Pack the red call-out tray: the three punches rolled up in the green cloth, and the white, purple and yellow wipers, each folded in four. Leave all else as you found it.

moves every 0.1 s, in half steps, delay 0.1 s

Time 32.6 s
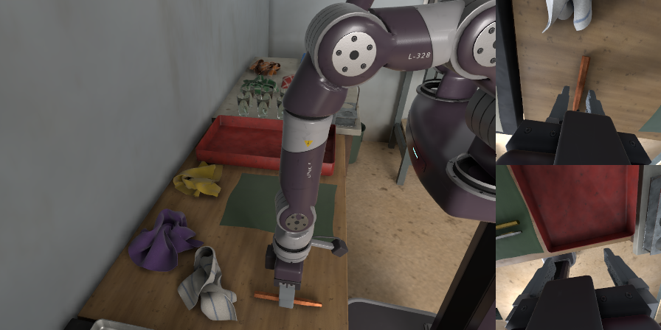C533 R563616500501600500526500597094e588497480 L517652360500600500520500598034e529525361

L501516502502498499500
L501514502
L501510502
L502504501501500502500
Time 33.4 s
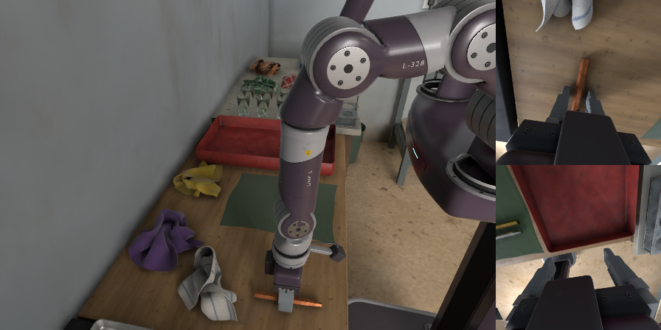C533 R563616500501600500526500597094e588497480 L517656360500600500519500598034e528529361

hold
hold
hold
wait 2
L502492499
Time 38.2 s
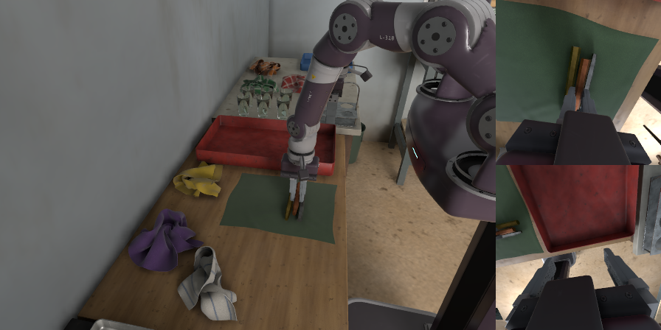C533 R563617500501600500526500597094e588497480 L531652439500600500597500478014e550531417

L499506498
L501506498
L501506498501500502500
L501498498500500500500
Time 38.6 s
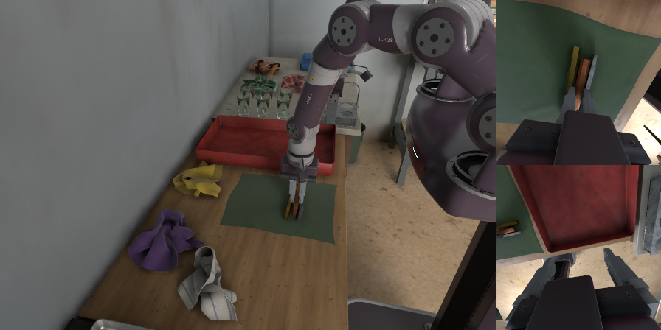C533 R563616500501600500526500597094e588497480 L531653439500600500597500478014e549532417

hold
hold
hold
hold
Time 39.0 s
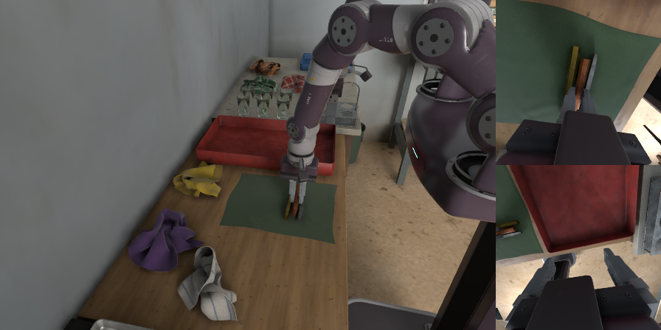C533 R563617500501600500526500597094e588497480 L531653439500600500597500478014e549532417

hold
L502498499500500500515
L502498499500500500506
hold
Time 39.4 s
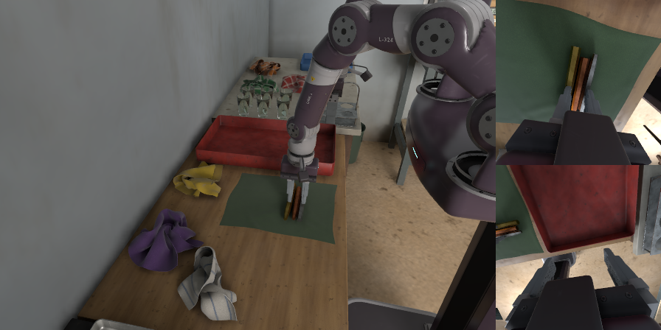C533 R563617500501600500526500597094e588497480 L531653439500600500597500478028e549532417

hold
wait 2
R500500494500496500500 L499496498
R499504490500490500495 L499490498
R498508486500484500500 L501482498
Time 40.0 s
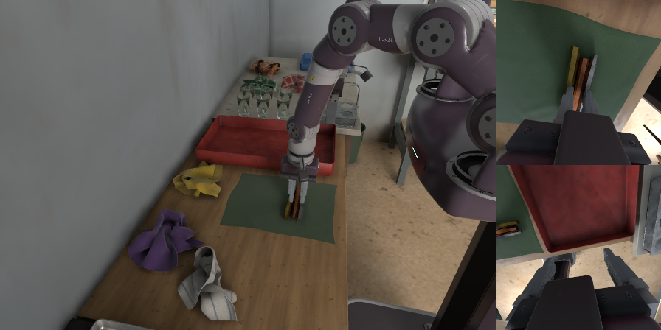C533 R563617500501600500525500597094e588497480 L531653439500600500597500478020e550532417

R497510480501478502494 L503476497501500502503
R497514474501470502500 L503470497
R498518469501466502495 L503468495
R496520468501464502500 L504470493
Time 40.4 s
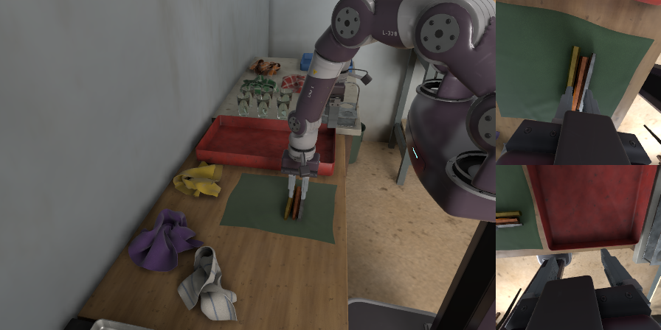C533 R562619496500600500508500600083e586499479 L531649439499600500597501478023e551527416

R495518466500464500495 L507478488
R497518464500464500500 L511486480
R496518462501464502495 L512490476500500500503
R498518459501466502500 L516496473
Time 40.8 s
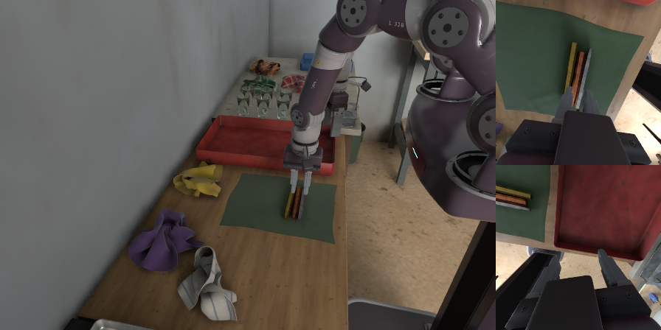C533 R561624489500600500481500598073e582501476 L532644437499600500597501478023e552523414

R498518459500466500495 L518498473
R498518459500464500500 L517500471
R498518459500464500495 L517500471
R498518459500466500500 L517500471
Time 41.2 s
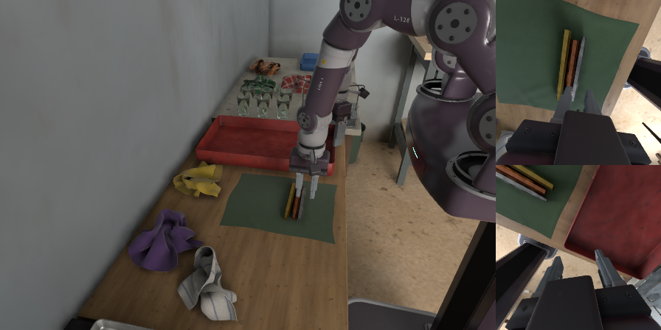C533 R560628481500600500456500590063e578504473 L536643431499600500597501478026e552520413

R496518460500466500496 L516498473500498500504
R496518460501464502500 L517498471
R498518459501464502495 L518498473
R498518459500464500500 L518500473
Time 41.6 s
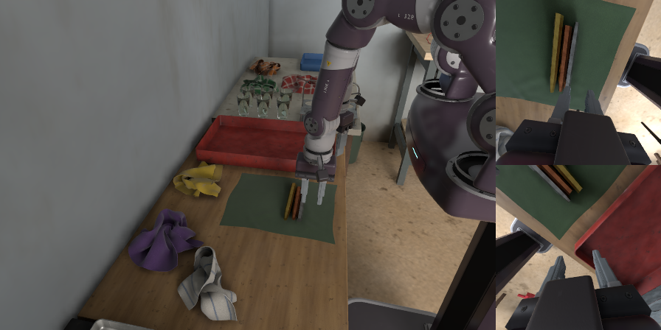C533 R559632474500600500436500577054e574508468 L538643426499600500598501478030e553519411

R498520459500466500495 L517500471
R498520459498466501500e487518474 L517498471
R496518460498464501495 L517498471500500500503
R498518459500464500500 L518500473
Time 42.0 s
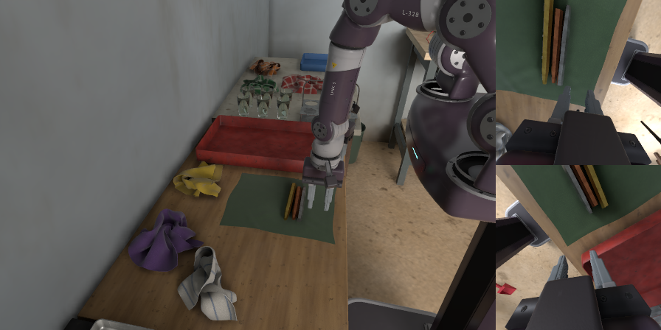C533 R558637464500600500416500555044e571512462 L542643420499600500598501478030e553517409

R498518461501466502496 L518500473
R499516465501470502500 L516500475
R498514469500474500500 L515498478
R498510478500480500500 L509498485
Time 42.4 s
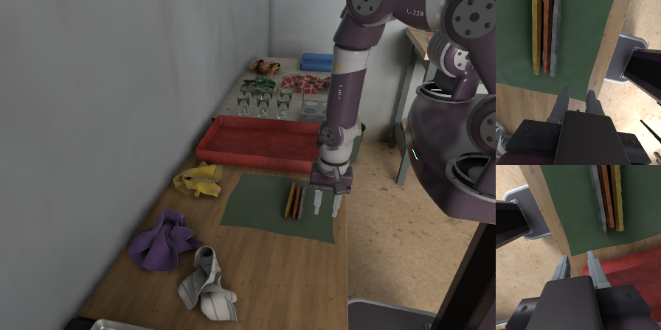C533 R557641457500600500405500532035e569515456 L546643414499600501598501478033e553517407

R500506485500488500500 L506500490
R502502491498494501500 L505500495498500501500
Re516502498 L503498497e513502488
R504500499500500500500e523504502 Le514502490
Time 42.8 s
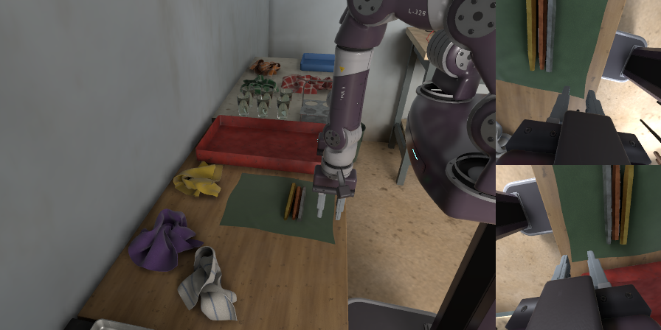C533 R557643453500600500402500521035e567517453 L547643412500600500598500478033e554517406

hold
hold
hold
R500506500e502500499 L500508500500500500500e488506509
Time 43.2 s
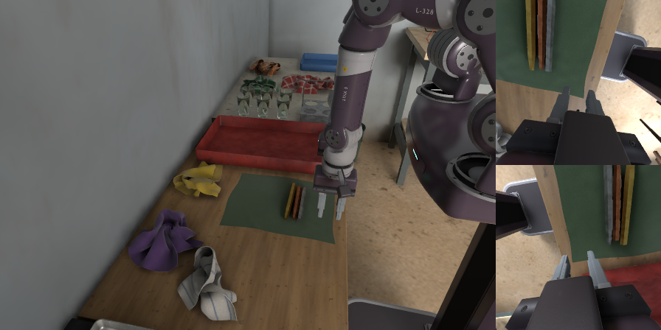C533 R557643453500600500402500521035e570517453 L547643412500600500598500478033e555517404

R500516500500500500497e501516502 L500516500e481514515
R500526500e497526503 L498526501e480524518
R500532500 L498534501500500500497
R498534501 L498536501
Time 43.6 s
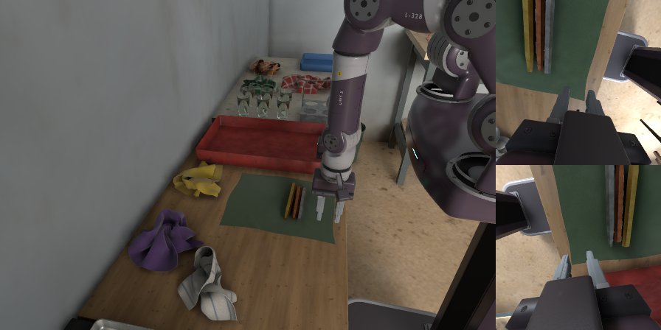C533 R557647453501600500402501521032e570521453 L547647412500600500598500478033e552520407

R500534500 L500534500
R500528500499502502500 L500528500
R502520499499502502497 L500520500
R502508499 L500510500
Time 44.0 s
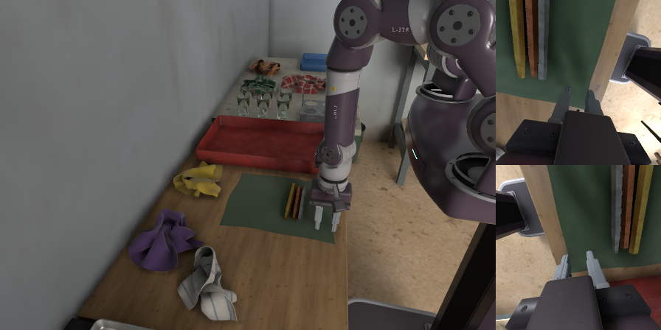C533 R556654453500600500402500522032e567528454 L546654412500600500598500478030e550527409

Re529508501
R502498499 L502498499
Re533506502
Re535508501
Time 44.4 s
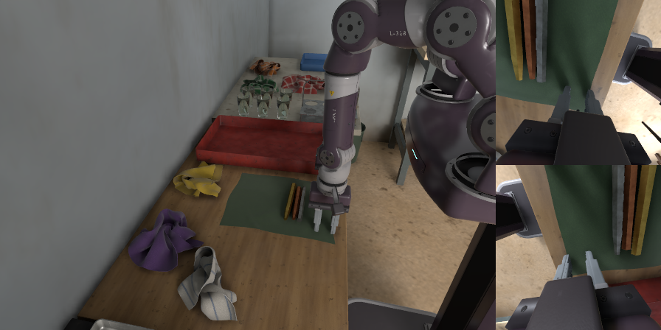C533 R556655454500600500403500522029e565529454 L546656412500600500598500478030e549528410

Re537508501
Re537508501
Re537508501
Re537508501
Re537508501
Re537508501
Re537506501
Re537506501
Re537506501
Re537506501
Re537506501
Re537506501
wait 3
L502502499
R502500499 L502504499
R502502499 L501504498
L501504498
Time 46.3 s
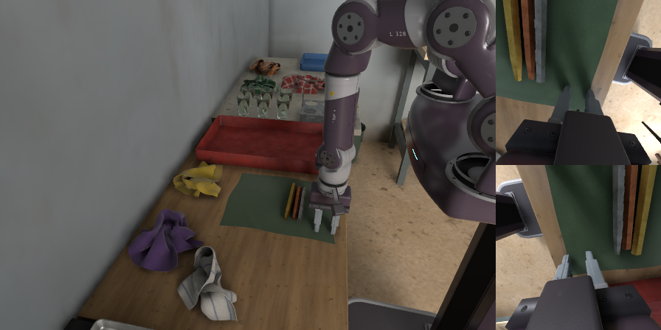C533 R556656454500600500403500522029e564529454 L546656412500600500598500478030e549529410

hold
R501500498
hold
hold
hold
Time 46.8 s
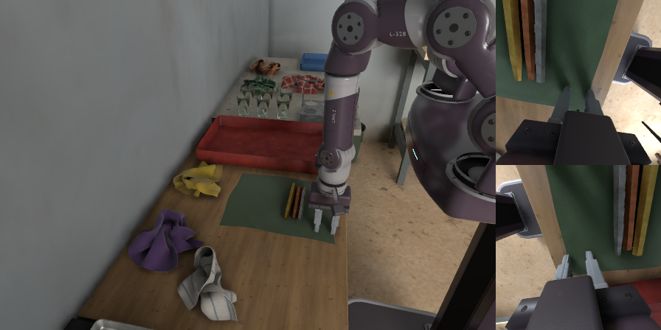C533 R556656453500600500403500522029e563529454 L546656412500600500598500478030e549529410

R500500500
R500502500
hold
hold
R501500498
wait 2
R500502500
R500502500500500500496
R498500501
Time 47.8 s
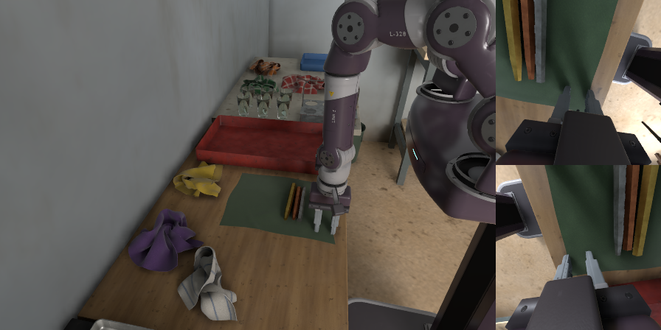C533 R556656453500600500403500522029e563529454 L546656412500600500598500478030e549529410

R494500502500500500495
R494502500
R494502500501500502494
R494500502
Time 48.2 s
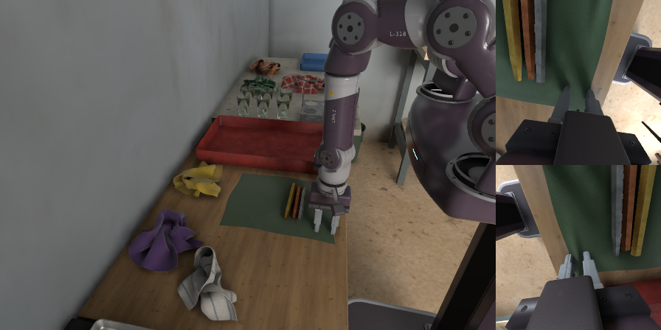C533 R556656454501600500403501522021e562529454 L546656412500600500598500478030e549529410

R494500502501500502495 L502502499
R496502499
R494502500500500500497
R492500502
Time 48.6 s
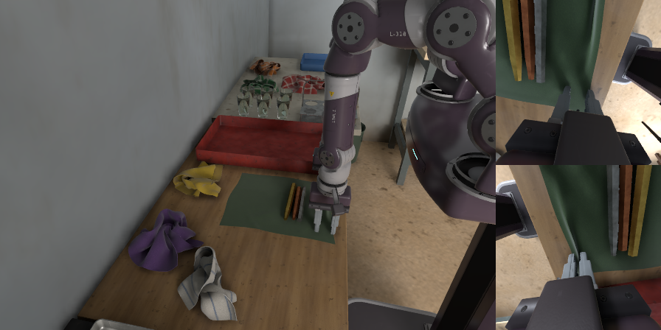C533 R555656454500600500403500522010e563529454 L546656412500600500598500478030e549529410

R494500502500500500495
hold
R500502500
hold
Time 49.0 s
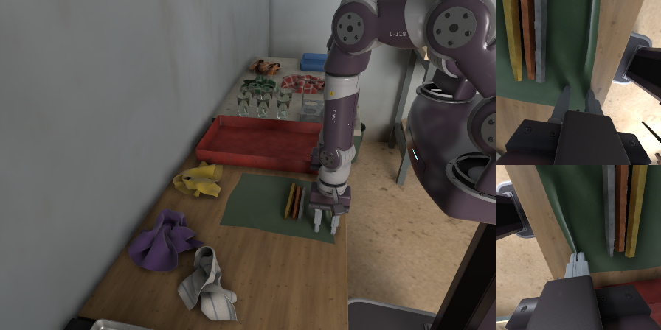C533 R553656454500600500403500522002e562529454 L546656412500600500598500478030e549529410

hold
R500500500
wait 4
L499504498500500500495
L498504499
L496502501500500500494
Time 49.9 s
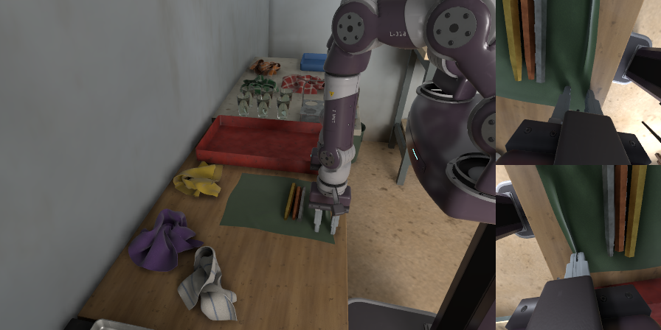C533 R553656454500600500403500522002e561529454 L546656412500600500598500478026e549529410

L494502502
L494504502501500502495
L494504502
L494504502502500501495
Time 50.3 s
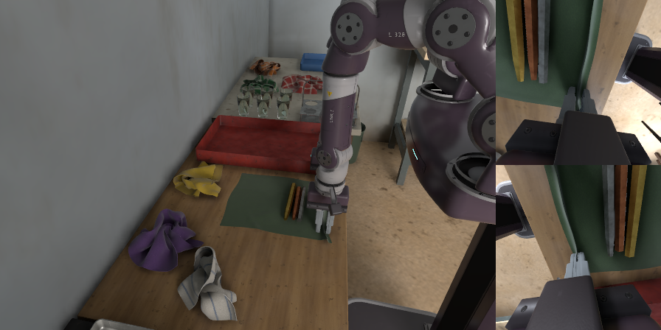C533 R553656454500600500403500522002e561529454 L545656412501600500598499478015e548529409

L494502502
L494502502500500500497
L494504502
L494502502500500500495
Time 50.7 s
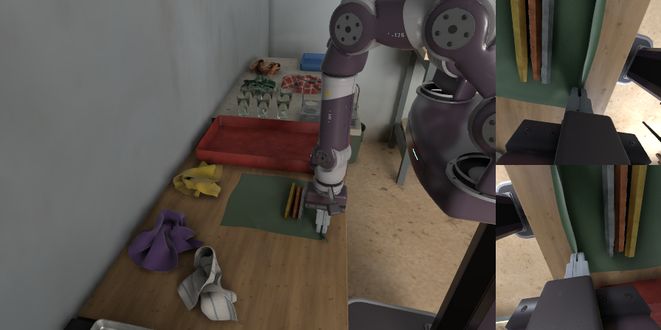C533 R553656454500600500403500522002e561529454 L544656413500600500598500478005e548529409

hold
L498504499
hold
hold
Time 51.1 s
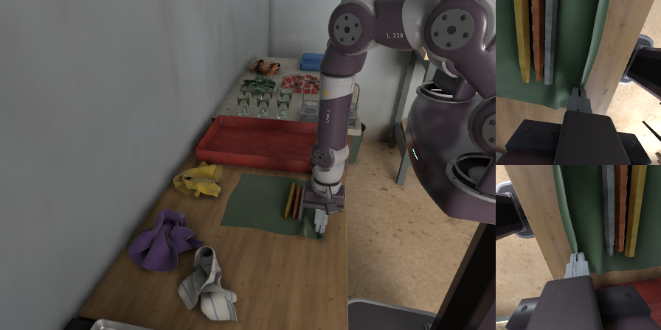C533 R553656454500600500403500522002e561529454 L543656413501600500598499478002e547529409

hold
L502502499
hold
hold
R500498500 L500500500
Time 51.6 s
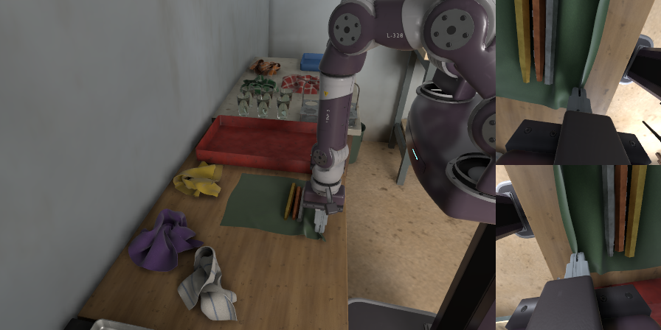C533 R553656454500600500403500522002e561529454 L543656413501600500598499478002e547529409

R498494501 L498496499
R496488499499498498500 L498488499
R496482499 L496480499498498499500
R492478502501500496500 L492478502497498497500
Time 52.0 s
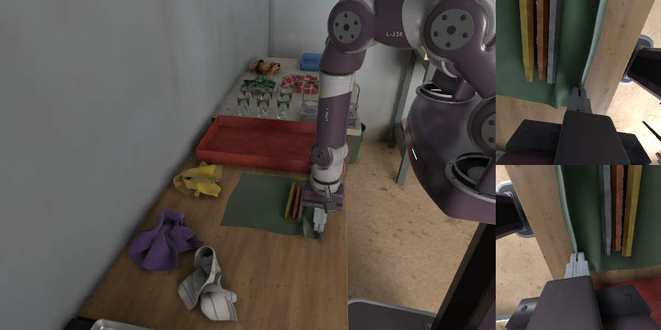C533 R552654454501600500402501522002e561528454 L542655413501600500598499478002e547528409

R488478503500500494500 L488476503495500495500
R485478504500500492500 L483476505494500493500
R485480504499500490500 L485480504494500493500
R482482503499500488500 L486484504494500491500
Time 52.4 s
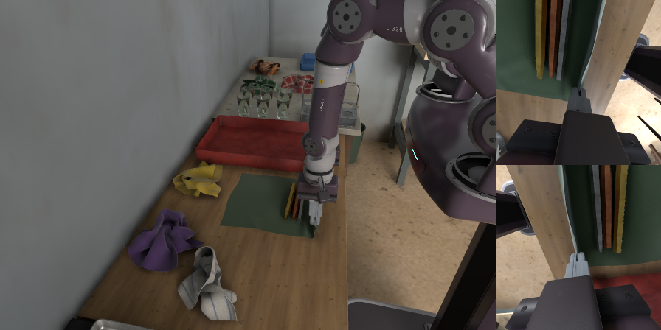C533 R550650455505600500402505522002e559524455 L540650414504600496598495479002e546524408

R482486503499500488500 L484486502493500489500
R481490505499500488500 L478488504493500489500
R479492506499500488500 L477490506492500492500
R477494506499500488500 L479494506492500492500
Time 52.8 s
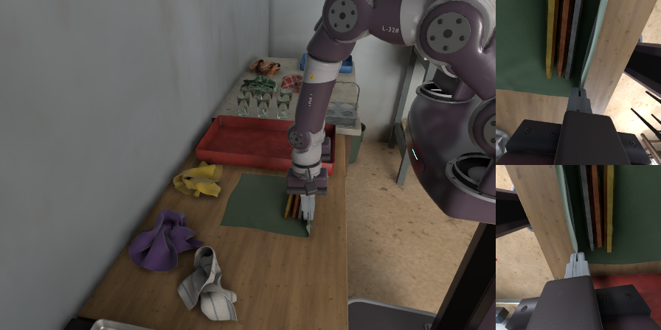C533 R545647456515599499403515521002e557523456 L535647415512599491597487479002e544523407

R477496506499500488500 L477496506494500491500
R476500504499500488500 L477500506493500489500
R478502504499500490500 L479502506493500489500
R479506506499500490500 L479506506494500491500
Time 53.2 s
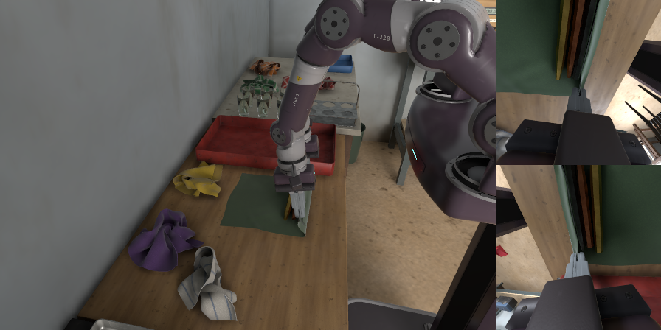C533 R540647458523597498405523521002e553526457 L530647416518597486596479480002e541526408

R479508506499500490500 L478508504494500493500
R479510506499500490500 L478510504494500493500
R480510503499500490500 L479510506496500493500
R482512503500500492500 L483510505496500493500
